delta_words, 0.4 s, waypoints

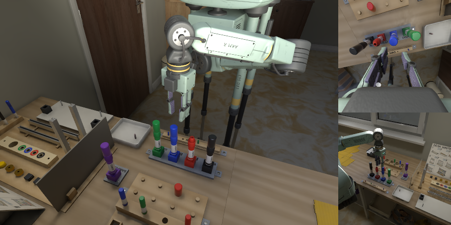R 20 397 511, 0 100 1, -81 -1 59, 36. Base. Camera 1355, -1 62 79, 100 2 0

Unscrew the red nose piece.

R right 44 down 47 near 46 cw 5 B500500500
